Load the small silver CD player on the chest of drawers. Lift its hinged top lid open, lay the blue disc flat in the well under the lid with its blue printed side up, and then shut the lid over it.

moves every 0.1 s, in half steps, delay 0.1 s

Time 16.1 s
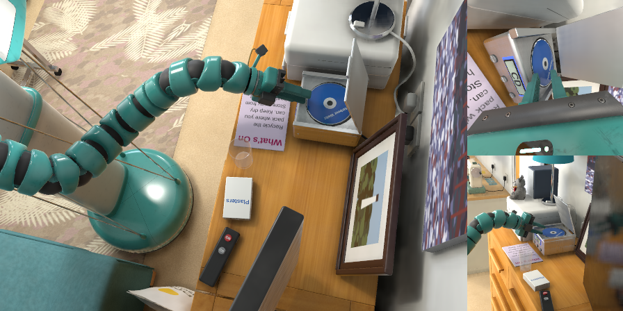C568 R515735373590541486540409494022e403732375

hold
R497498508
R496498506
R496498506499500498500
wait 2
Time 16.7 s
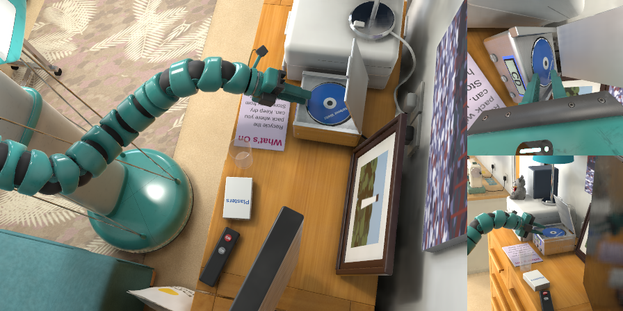C568 R515735373590541486541409494022e403732375

hold
R493478508501498506503
R491458509502498513507e558454468
R503430505501494511500e569440459
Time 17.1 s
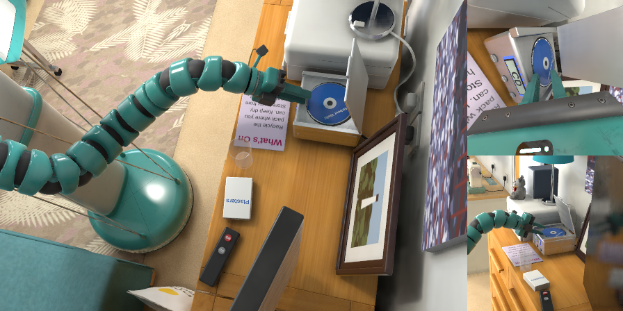C568 R515734373589543486543410493022e403730375

R518410504499490503511e578430442
R528404502499488498500
R530406498500488496504
R532402497499488494500
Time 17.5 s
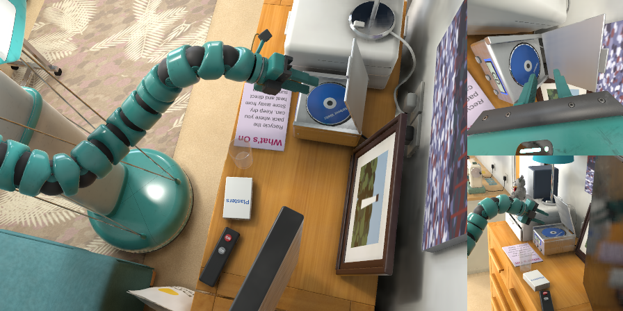C568 R518718373588547491547412496033e412717369

R531408500499488494503
R538420499500490496500
R546438497500492496500
R546472497
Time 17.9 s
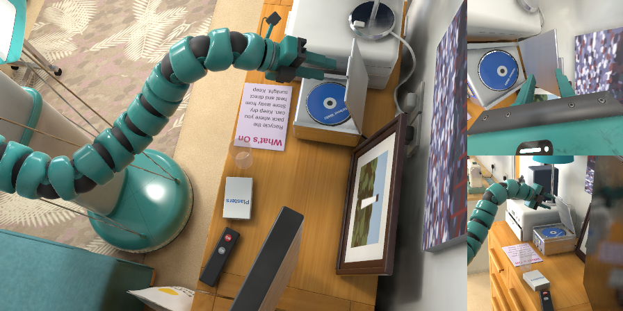C568 R527699371589545497545411499040e421701359

R539502503501496497500
R526512507
R516514505
R509508509
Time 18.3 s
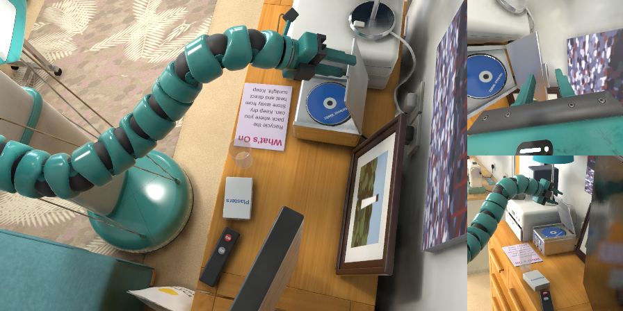C568 R535697370590544499544410499040e428694354

hold
hold
hold
R499502512
R496506513
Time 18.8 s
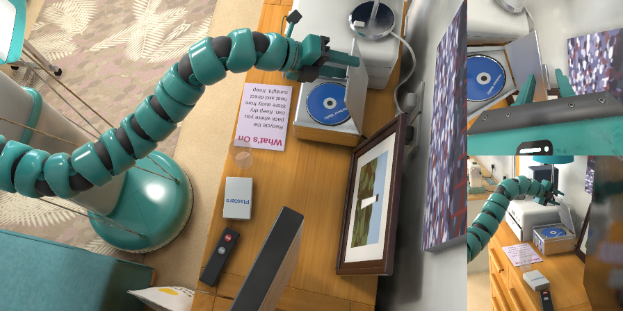C568 R537698370590544499544410498040e429695353

R478522514
R454540516496498500500e494540501
R429556524495502503500e480556519
R414568530496508509500
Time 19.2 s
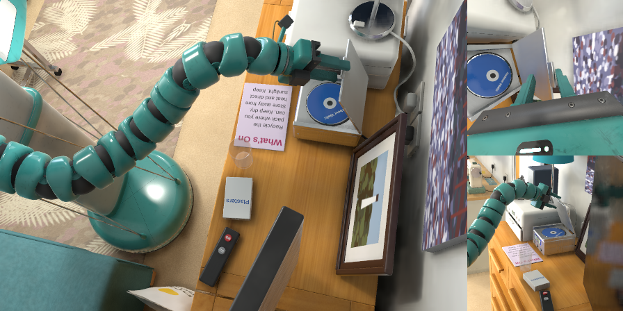C568 R531702370590544499544410498040e425700355

R412576533496512515500
R417584535497514517500e475556562
R428596530498516519500e485558555
R441598525500516518500
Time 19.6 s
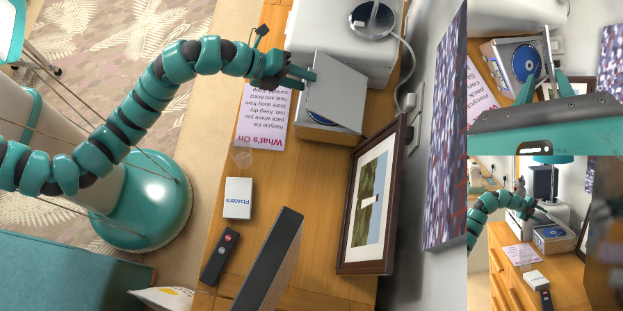C568 R514720374584554491554416493040e411714369

R459586521499514516500
R473570514499510512500
R487546509501506506500
R492528506
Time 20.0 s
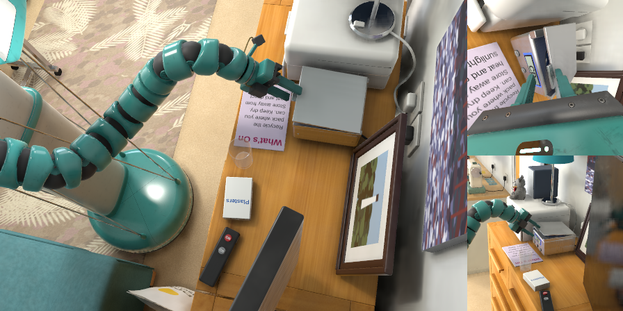C568 R506738377576563484562422488040e406723378

R496518504498502501500
R496518504499502503500
R498512505
hold
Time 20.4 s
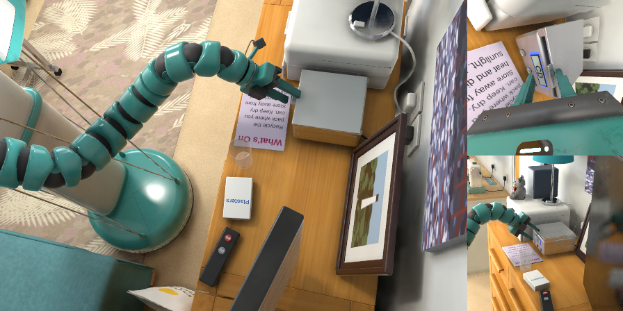C568 R506741377575563483562423486042e405726379

hold
R490488507
R479462511499498503527
R467432514499498503500
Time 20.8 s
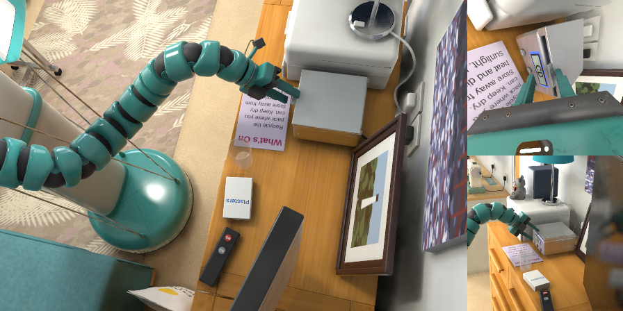C568 R505740377575564483562423486040e405726379

R455414518500500504540
R451410518501500506540
R451416518502498508540e526430480
R460430514501500506540
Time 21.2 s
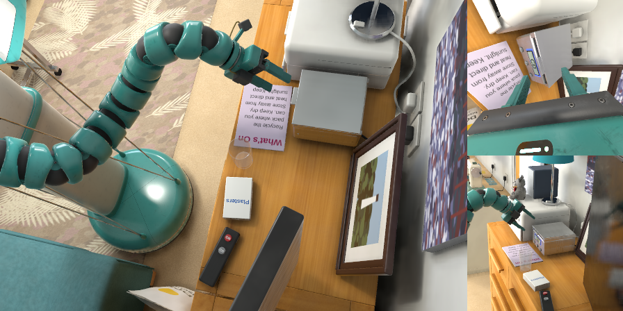C568 R497723379572567484565426486074e403715383

R470450511500500504528
R482474509
R491490505
hold
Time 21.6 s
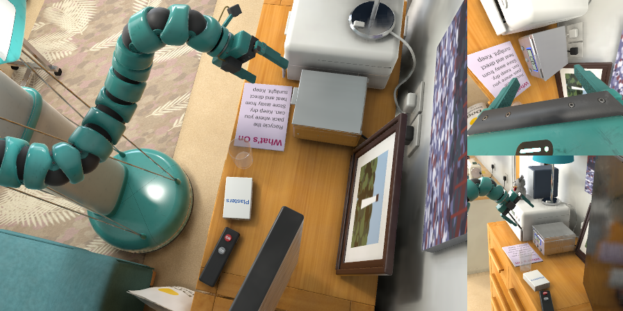C568 R492714380570569485568428485109e401705384

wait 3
R495500503
R496500500
hold
R495500503
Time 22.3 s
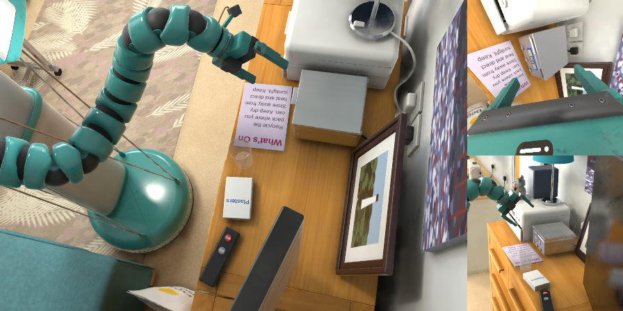C568 R492714380570569485568428485109e401705384

hold
hold
hold
hold
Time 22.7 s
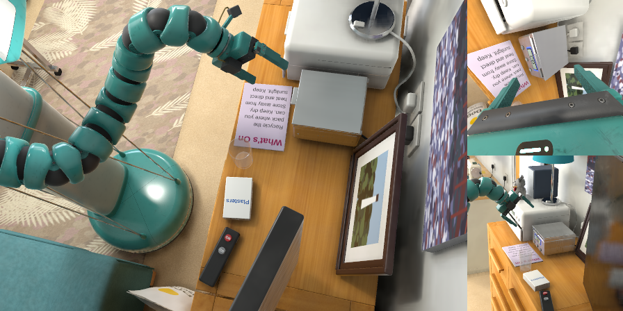C568 R492714380570569485568428485109e401705384

hold
hold
hold
hold
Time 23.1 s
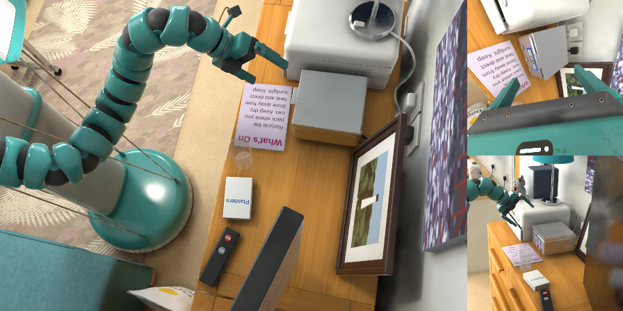C568 R492714380570569484568428485109e401705384

done
